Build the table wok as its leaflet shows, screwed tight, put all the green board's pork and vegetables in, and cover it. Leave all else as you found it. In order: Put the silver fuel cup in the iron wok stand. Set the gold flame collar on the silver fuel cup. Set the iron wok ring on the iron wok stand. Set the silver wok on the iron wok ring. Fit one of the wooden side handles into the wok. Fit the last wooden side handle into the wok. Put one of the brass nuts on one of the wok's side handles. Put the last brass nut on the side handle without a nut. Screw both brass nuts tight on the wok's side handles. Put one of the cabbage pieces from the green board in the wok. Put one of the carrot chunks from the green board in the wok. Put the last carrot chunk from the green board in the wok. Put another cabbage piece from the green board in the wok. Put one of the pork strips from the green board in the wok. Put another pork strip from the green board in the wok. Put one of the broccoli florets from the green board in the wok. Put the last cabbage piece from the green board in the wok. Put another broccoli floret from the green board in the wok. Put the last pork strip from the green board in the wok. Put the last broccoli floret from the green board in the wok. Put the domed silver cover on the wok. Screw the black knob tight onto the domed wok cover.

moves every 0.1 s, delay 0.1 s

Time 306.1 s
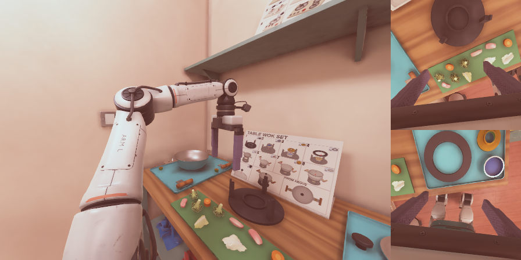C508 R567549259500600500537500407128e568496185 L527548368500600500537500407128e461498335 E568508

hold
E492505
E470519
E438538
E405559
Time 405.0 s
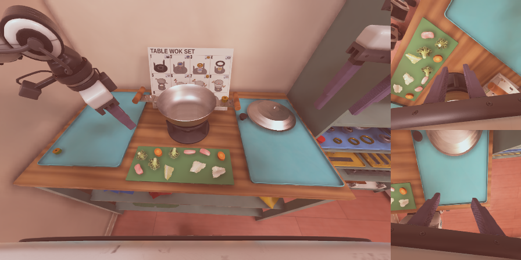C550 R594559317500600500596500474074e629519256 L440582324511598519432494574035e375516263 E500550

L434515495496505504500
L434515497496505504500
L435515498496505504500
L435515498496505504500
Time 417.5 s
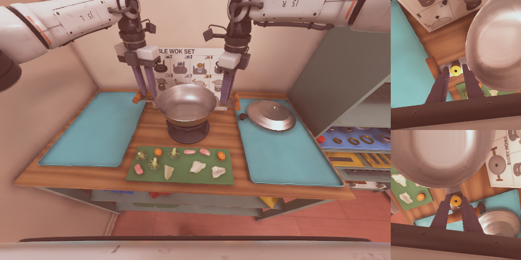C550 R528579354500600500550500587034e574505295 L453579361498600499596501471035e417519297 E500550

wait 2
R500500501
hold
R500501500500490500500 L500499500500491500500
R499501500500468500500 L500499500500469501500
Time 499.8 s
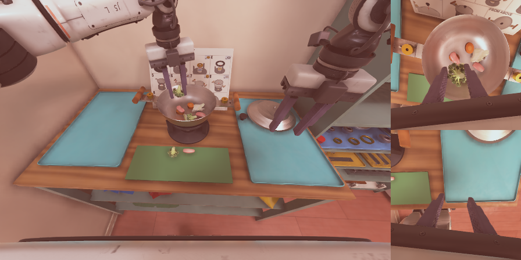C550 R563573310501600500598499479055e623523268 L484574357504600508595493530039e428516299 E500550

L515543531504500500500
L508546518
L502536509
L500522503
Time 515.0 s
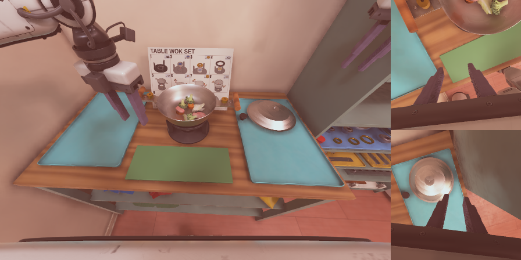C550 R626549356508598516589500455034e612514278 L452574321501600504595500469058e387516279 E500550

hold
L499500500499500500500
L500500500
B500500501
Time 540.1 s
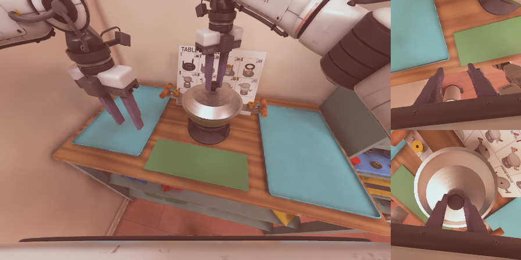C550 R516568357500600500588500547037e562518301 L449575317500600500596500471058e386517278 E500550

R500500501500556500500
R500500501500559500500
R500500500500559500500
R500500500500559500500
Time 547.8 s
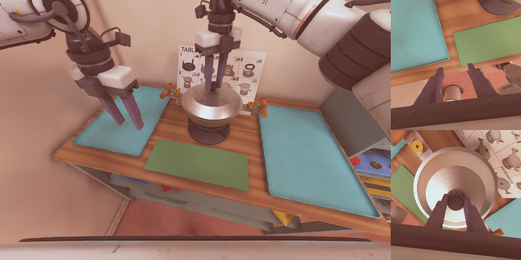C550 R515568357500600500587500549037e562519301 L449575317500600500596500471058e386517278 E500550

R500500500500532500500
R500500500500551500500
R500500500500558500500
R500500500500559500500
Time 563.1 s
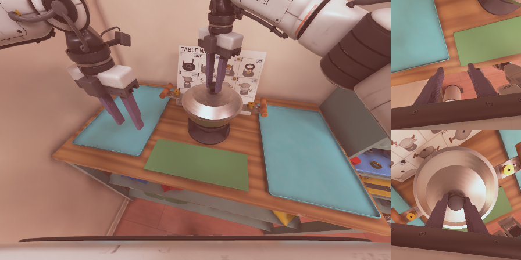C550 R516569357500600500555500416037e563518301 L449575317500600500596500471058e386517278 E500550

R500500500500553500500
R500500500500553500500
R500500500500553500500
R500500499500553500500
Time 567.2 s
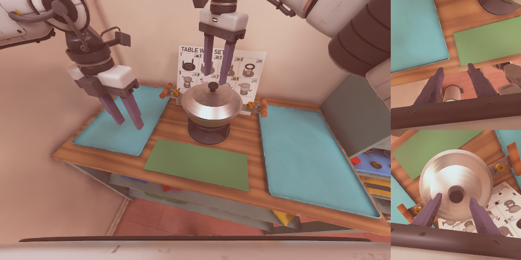C550 R516556356500600500439500579067e559510298 L449575317500600500596500471058e386517278 E500550

R512472465e535471484
R515490458e547476482
R517502452e551485482
R517506446e550493482
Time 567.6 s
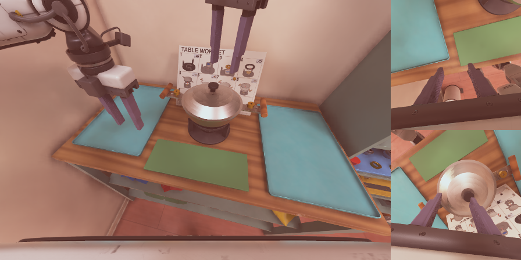C550 R520543342501600501438500579067e572498292 L449575317500600500596500471058e386517278 E500550

R517509444
R518509446
R515508455
R510505468
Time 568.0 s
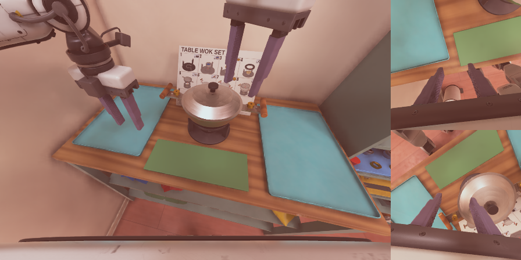C550 R528546319501600501438499579067e592497284 L449575317500600500596500471058e386517278 E500550

R505503482
R501502493
hold
hold
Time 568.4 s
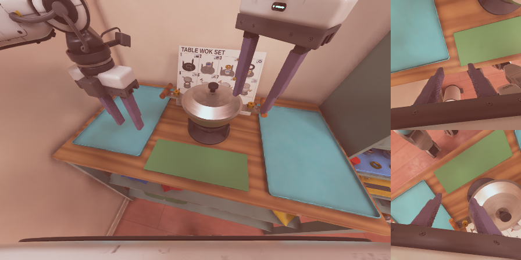C550 R531548310500600501438500579067e598497281 L449575317500600500596500471058e386517278 E500550

hold
hold
hold
hold
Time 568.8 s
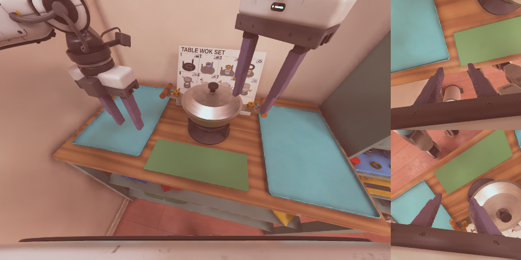C550 R530548310500600500438500579067e597497281 L449575317500600500596500471058e386517278 E500550

hold
hold
hold
hold
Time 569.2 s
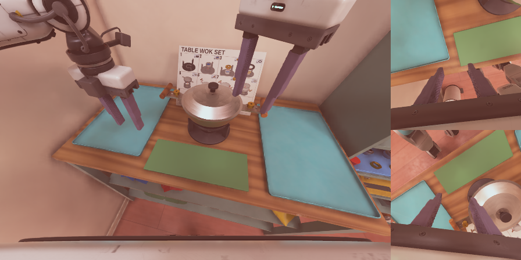C550 R530548310500600500438500579067e597497281 L449575317500600500596500471058e386517278 E500550

hold
hold
hold
hold
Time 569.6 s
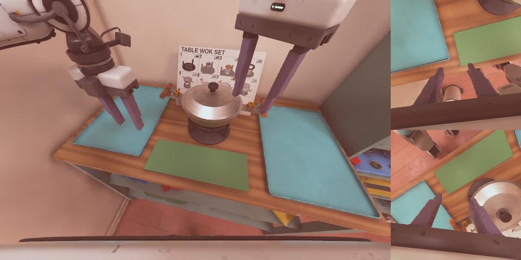C550 R530548310500600500438500579067e597497281 L449575317500600500596500471058e386517278 E500550

done
